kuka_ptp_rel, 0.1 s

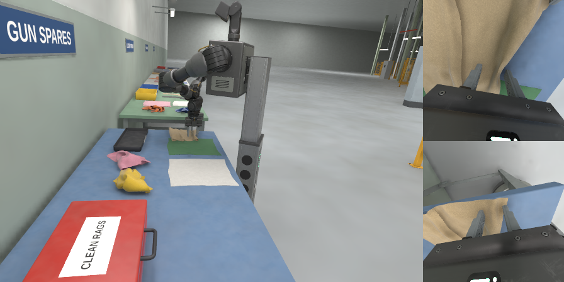R joints 74 40 -124 117 -49 -26 40, 334 -257 820, -5 9 -99, -88 -48 0, 40. L joints 67 -19 -116 88 -67 -26 135, 300 -116 820, 5 -9 -99, -88 -47 0, 50. Torso joints 846. Base. Camera -291 1475 1351, 26 -91 -32, -95 -30 7

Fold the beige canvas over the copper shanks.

R: PTP_REL {A1 -0.40, A2 0.15, A3 0.72, A4 -0.06, A5 -0.52, A6 -0.05, A7 -0.09}
L: PTP_REL {A1 -0.36, A2 0.21, A3 0.45, A4 -0.20, A5 -0.34, A6 -0.30, A7 -0.44}
SET_torso({t1 -1.0})
